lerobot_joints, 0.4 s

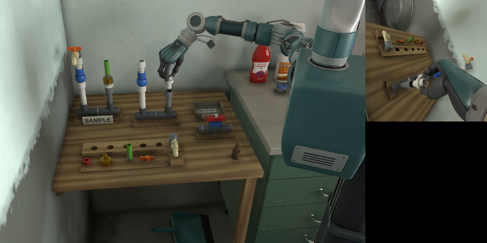R joints 55 75 -52 81 109 -64 -70, 553 -419 211, 22 -11 -97, 46 89 1, 19, tips 15 29 124, 24 63 125, 6 64 125, -10 42 56, -22 42 51. Torso joints 742. Base. Camera 131 734 793, 25 -80 -54, -95 -32 3
{"j1.pos": 55.3, "j2.pos": 75.0, "j3.pos": -52.0, "j4.pos": 81.3, "j5.pos": 108.8, "j6.pos": -63.8, "j7.pos": -70.3, "grip.pos": 20, "thumb_x.pos": 14.9, "thumb_y.pos": 29.2, "thumb_z.pos": 123.9, "index_x.pos": 23.5, "index_y.pos": 63.1, "index_z.pos": 125.1, "middle_x.pos": 5.5, "middle_y.pos": 63.6, "middle_z.pos": 125.0, "ring_x.pos": -10.4, "ring_y.pos": 42.4, "ring_z.pos": 55.8, "little_x.pos": -21.8, "little_y.pos": 41.6, "little_z.pos": 51.3, "t1.pos": 741.9, "forward.pos": 0.0, "left.pos": 0.0, "turn_left.pos": 0.0}

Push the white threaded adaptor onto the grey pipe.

{"j1.pos": 55.0, "j2.pos": 75.0, "j3.pos": -52.1, "j4.pos": 81.1, "j5.pos": 108.7, "j6.pos": -63.5, "j7.pos": -70.6, "grip.pos": 4, "thumb_x.pos": 16.7, "thumb_y.pos": 44.6, "thumb_z.pos": 119.1, "index_x.pos": 22.8, "index_y.pos": 55.3, "index_z.pos": 123.3, "middle_x.pos": 5.9, "middle_y.pos": 55.9, "middle_z.pos": 122.0, "ring_x.pos": -10.6, "ring_y.pos": 42.7, "ring_z.pos": 55.5, "little_x.pos": -21.4, "little_y.pos": 41.5, "little_z.pos": 51.2, "t1.pos": 741.9, "forward.pos": 0.1, "left.pos": -0.2, "turn_left.pos": 0.0}
